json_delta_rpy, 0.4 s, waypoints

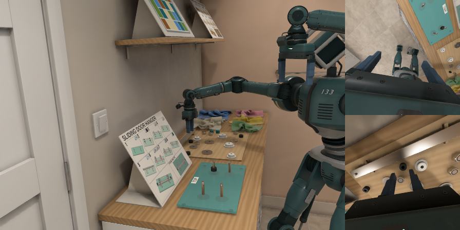R 435 -582 86, 1 1 -100, -79 -62 -1, 36. L 389 148 434, 0 0 -100, 0 -100 0, 110. Base. Camera 1169 910 570, -38 -90 -23, -92 40 -5

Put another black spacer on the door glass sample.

{"right": {"position": {"x": -2.4, "y": 2.4, "z": -61.5}, "rotation": {"roll": -0.2, "pitch": -0.3, "yaw": 0.4}}, "left": {"position": {"x": 0.0, "y": 0.0, "z": -0.1}}}
